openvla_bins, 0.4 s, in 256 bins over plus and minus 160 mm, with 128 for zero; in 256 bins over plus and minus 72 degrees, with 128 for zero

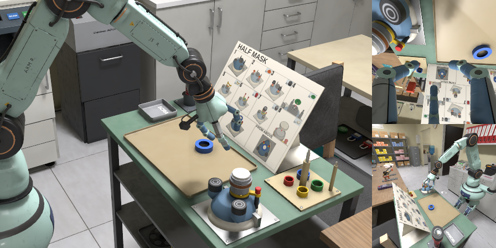R 109 35 1374, 39 72 57, -6 -60 80, 68, tips 0 -42 146, 37 21 147, -37 21 147. Base. Camera 896, 3 -86 -52

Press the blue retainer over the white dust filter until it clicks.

110 113 197 131 124 133 124 128 128 128 128 128 128 128 128 128 128 128 128
